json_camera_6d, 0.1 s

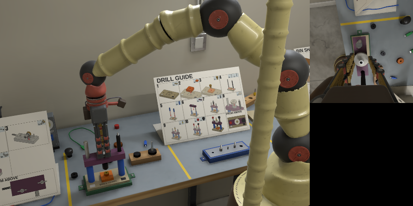R -181 157 1074, 3 90 44, -26 -42 87, 44. Base. Camera 765, -3 -90 -44
{"arm": {"position": [-0.181, 0.157, 1.074], "rotation": [-0.966, 0.144, -0.215, -0.257, -0.421, 0.870], "gripper": 0.044}, "base": [0.000, 0.000, 0.000]}

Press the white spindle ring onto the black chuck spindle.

{"arm": {"position": [-0.181, 0.155, 1.073], "rotation": [-0.966, 0.143, -0.215, -0.256, -0.420, 0.871], "gripper": 0.056}, "base": [0.000, 0.000, 0.000]}
